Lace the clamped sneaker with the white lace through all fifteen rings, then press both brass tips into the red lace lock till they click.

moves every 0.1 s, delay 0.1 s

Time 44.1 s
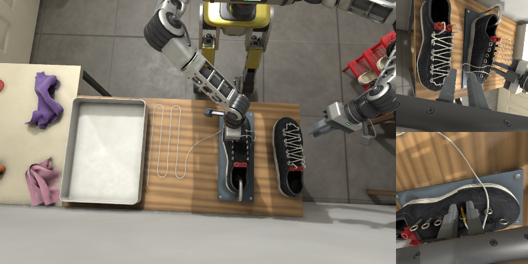C579 R523732289498597477507523597016e474648345 L585699285448581474415452523020e651663359

hold
R500499500500500500484
R500500500
R500500500
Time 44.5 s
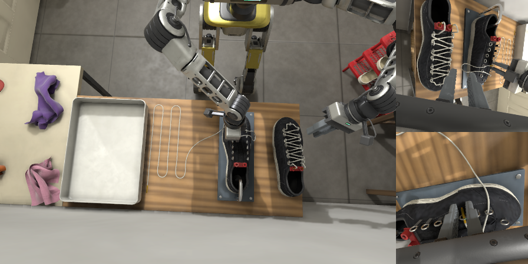C579 R523732289498597477507523597003e474648345 L585699285448581474415452523020e651663359

hold
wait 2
R490498501
R479494501
R472486501
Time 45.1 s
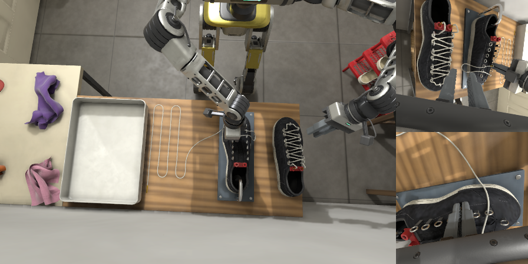C579 R520731289498597477506523597003e471647346 L585699285448581475415452523020e651663359

R469477502498499503500
R466464505491496514500
R464453509484493525500e493468524
R463447511481491531500e487476522
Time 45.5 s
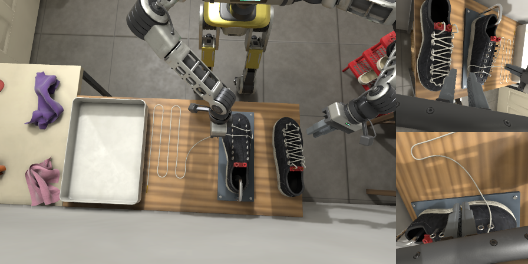C579 R505719291486594468498532595003e464636355 L585699285448581475415452523020e651663359

R461444510479490533500e483484519
R461442510478490533500e480491517
R462442510479491532500e474498515
R460443510483493524500e467498522
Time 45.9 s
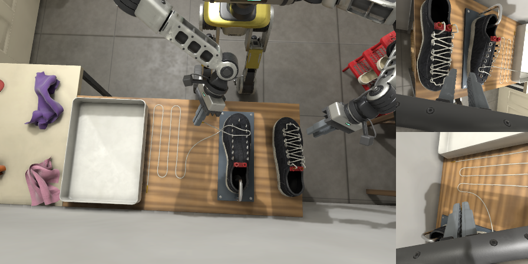C579 R489694297454564439464550579003e454632363 L585699285448581475415452523020e651663359

R457445511487495515500
R455447512491497507500e456500540
R454449511493498503500e452513540
R454449510494498501500e453522539
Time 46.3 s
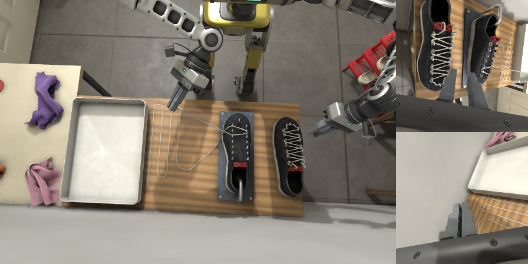C579 R470670302448542426448554567003e435633380 L585699285448581475415452523020e651663359

R453449510495498501500e459527536
R454449511495498501500e465530530
R454449511494498501500e472530525
R453449510494497501500e479527521
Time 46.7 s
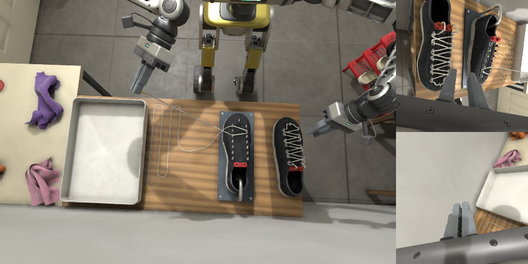C579 R450647307451536421445558560003e420646395 L585699285448581474415452523020e651663359

R453449510495497501500e484524516
R453450511495498501500e490517512
R454450511494498502500e493512508
R454449511494498502500e496506505
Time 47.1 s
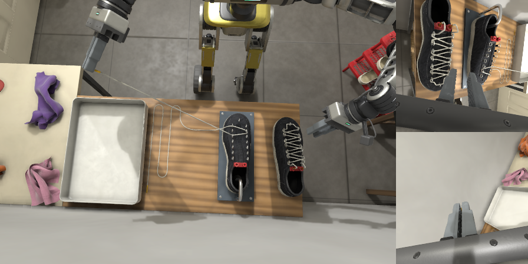C579 R429625313454529416443562553003e415654400 L585699285448581475415452523020e651663359

R454450511494498501500
R454449511494497501500
R456450510495498501500
R462458509496499501500
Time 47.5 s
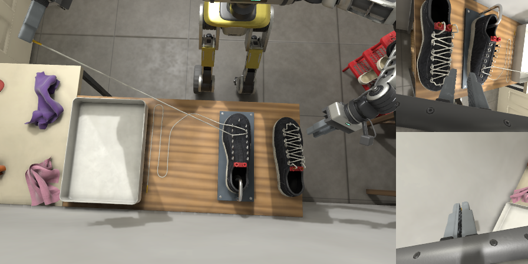C579 R408603318457521412440566545003e416651401 L585699285448581474415452523020e652663359

R469466507497499501500
R473471506
R476474506
R479476506
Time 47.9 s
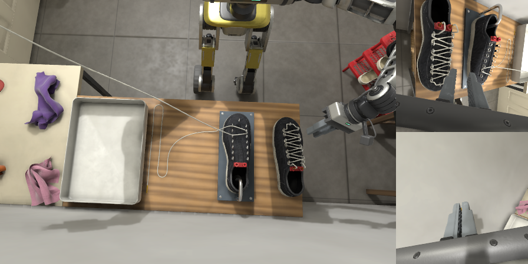C579 R395588322459518411438566542003e420643399 L585699285448581474415452523020e652663359

R483482504500500500500
R502506498505495501500
R523531491511490501500
R536550487517486501500
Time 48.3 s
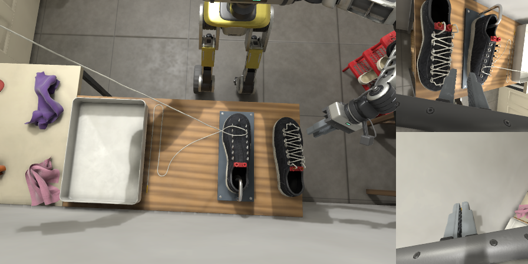C579 R393586322463523410435564542003e421641397 L585699285448581474415452523020e652663359

R544560485520482501500
R548563485521481501500
R548564486522481501500
R548564486522481501500
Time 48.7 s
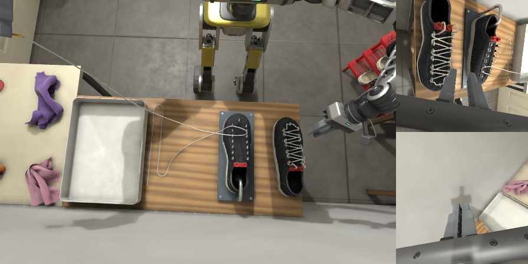C579 R412612315485548414424550541003e417650396 L585699285448581474415453523020e651663359

R548564486521481501500e498510493
R548564486521481501500e500507491
R548563487522482500500e503505485
R549563487522482501500e506503480
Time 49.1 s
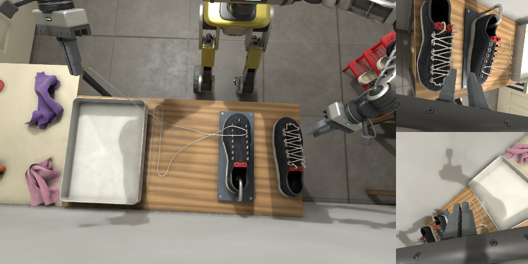C579 R433640309507573432413538532003e417653391 L585699285448581474415453523020e651663359

R549563487521481501500 L497501500
R548563487520481501500 L480500503
R547563488520482501500 L460500507500499500500
R548560488520482501500 L448500509
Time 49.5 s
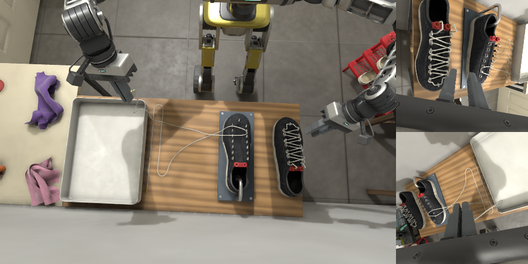C579 R454668302521591464406528516003e422655378 L579699286448581474415452523020e649661357

R550555488518483499500 L445501510e478485482
R550547489507487489500 L444501510501499500500
R548538489495492478500 L444500511
R547531490490494472500 L443500512
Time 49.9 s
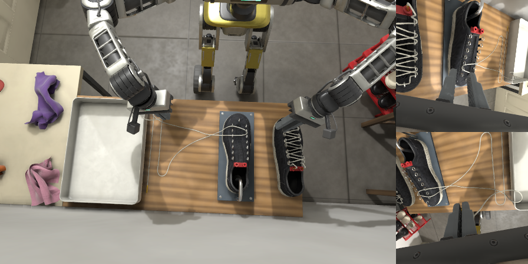C579 R476691296537592486407537500003e426663367 L554700291449582474414453521020e637655349

R548528489490494472500 L443500511500499501500
R549528488490494472500 L444501510
R548526488489495472500 L445501509e458486485
R541522490491496476500 L448506507500499500500
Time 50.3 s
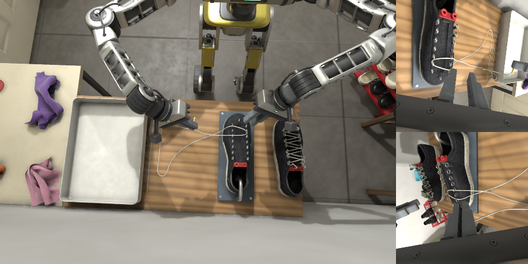C579 R498705291572567480430570483003e425679365 L529700296448582474415452520020e620649341

R531516492493497482500 L454512503
R516508495496499490500 L467519497
R504502498 L480522494
R500499500 L490514496500500501500
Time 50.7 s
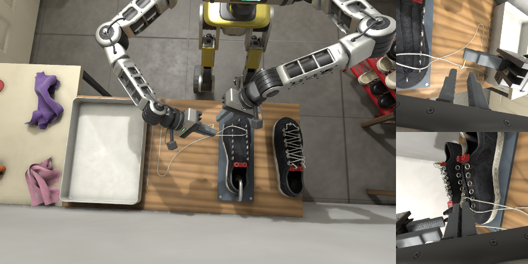C579 R509711288585547478448582475003e427687363 L511706297449582474414452519020e605650337

R500499500499500500500
hold
L501500500
hold
